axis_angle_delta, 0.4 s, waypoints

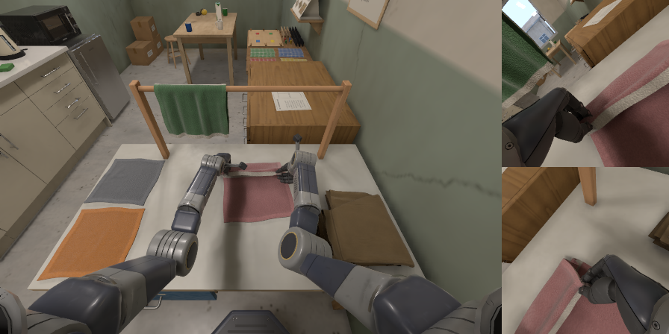R 685 -126 864, 36 65 -67, 30 -76 -57, 0, tips 15 43 124, 22 53 126, 3 49 126, -12 47 122, -28 49 109. L 708 108 846, 13 -1 -99, -99 5 -14, 0, tips 13 -37 124, 22 -50 126, 3 -50 125, -12 -47 121, -28 -49 109. Base. Head 0 48. Camera 114 0 1535, 67 0 -75, 0 -100 0

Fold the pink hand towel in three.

right position: 1.2 0.1 2.4; rotation: -0.39 -0.92 0.00 0.8; thumb: 0.7 4.2 -2.7; index: -0.4 -2.6 -1.4; middle: 0.3 -1.4 -0.9; ring: 0.0 0.0 0.0; little: 0.0 0.0 0.0
left position: 0.4 0.1 2.0; rotation: 0.00 -1.00 0.00 4.5; gripper: 0.0; thumb: 0.8 -4.2 -2.4; index: -0.5 2.6 -1.4; middle: 0.2 1.3 -0.7; ring: 0.0 0.0 0.0; little: 0.0 -0.1 0.0
base: 0.0 0.0 0.0
head: 0.1 0.0
